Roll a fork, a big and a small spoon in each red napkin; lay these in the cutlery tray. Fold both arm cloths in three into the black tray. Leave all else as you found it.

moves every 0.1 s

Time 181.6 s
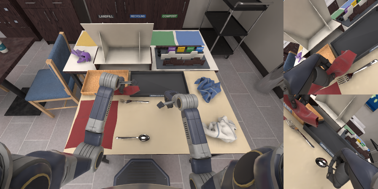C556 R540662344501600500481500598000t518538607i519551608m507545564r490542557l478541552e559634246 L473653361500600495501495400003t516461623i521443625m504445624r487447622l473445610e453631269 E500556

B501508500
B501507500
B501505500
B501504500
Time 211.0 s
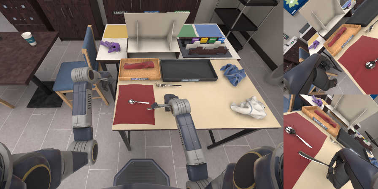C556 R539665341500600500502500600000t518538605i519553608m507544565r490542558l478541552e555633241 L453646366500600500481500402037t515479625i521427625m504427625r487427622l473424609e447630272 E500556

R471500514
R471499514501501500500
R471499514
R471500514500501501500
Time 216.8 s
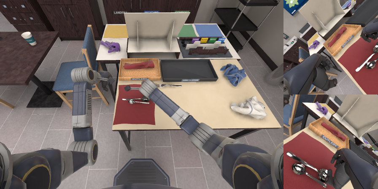C556 R507666365500600500503500600010t517529606i518565608m507543574r490540566l478539559e564624284 L453646365501600500481500402037t515479625i521427625m504427625r487427622l473424609e448630271 E500556

R534493515500498500500
R534494515
R533495515500499500500
R532496515500499500500
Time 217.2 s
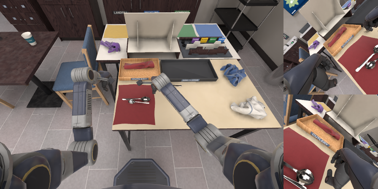C556 R523663373500600500501500600010t517529606i518565608m507543574r490540566l478539559e569623283 L453646365500600500481500402037t515479625i521427625m504427625r487427622l473424609e447630272 E500556

R532499514500498500500
R531501514
R530503513t501502499i500498499r500500499e512495504
R529503512t500504499i500496499m500500498r500500497l501501498e511494504
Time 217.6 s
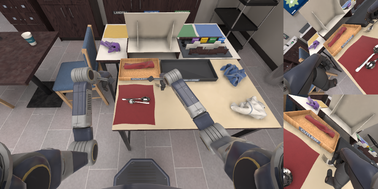C556 R537663380500600499499501600010t517529606i518564607m507543574r490540566l478539559e574622284 L453646365500600500481500402037t515479625i521427625m504427625r487427622l473424609e447630271 E500556

R528503512501499500500t500501500i500499500m499500500r500500499l501500500e509494504
R527504511t500503499i500498499m500500499r500501499l500500499
R523505509t500499501i500501501m500500501r500500502l500500501
R517506507m500500501r500500501
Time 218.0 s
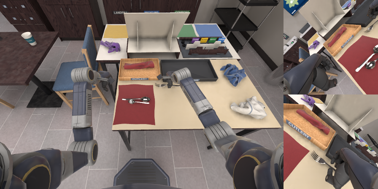C556 R548666385500600500498500600006t517532606i518562607m506543573r490540565l478539559e577620285 L453646365500600500481500402037t515479625i521427625m504427625r487427622l473424609e447630271 E500556

R510508504
R505508501
R502507499
R500505499
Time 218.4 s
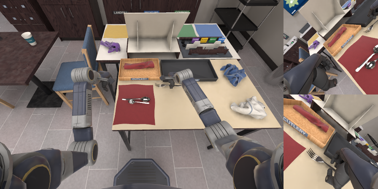C556 R551669386500600500498500600008t517531607i518563608m506543574r490540566l479539559e577620285 L453646365500600500481500402037t515479625i521427625m504427625r487427622l473424609e447630271 E500556

R500502499
R500500499
hold
hold
R500501499
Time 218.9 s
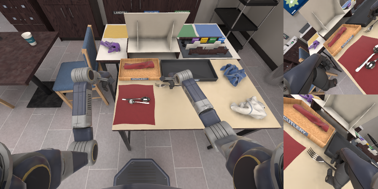C556 R551670386500600500498500600008t517531607i518563608m506543574r490540566l479539559e577620285 L453646365500600500481500402037t515479625i521427625m504427625r487427622l473424609e447630271 E500556

R499503499
R499504498
R500505498
R500505499
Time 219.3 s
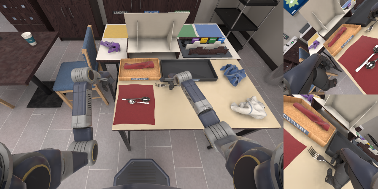C556 R551672386500600500498500600008t517531607i518563608m506543574r490540566l479539559e577620285 L453646365500600500481500402037t515479625i521427625m504427625r487427622l473424609e447630271 E500556

R500505499
R500505499
R500504499
R500503499
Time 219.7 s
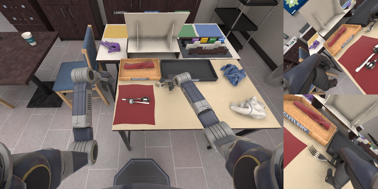C556 R551675386500600500498500600008t517531607i518563608m506543574r490540566l479539559e576620285 L453646365500600500481500402037t515479625i521427625m504427625r487427622l473424609e447630271 E500556

R500503499
R500503499
R500503499
R500502499
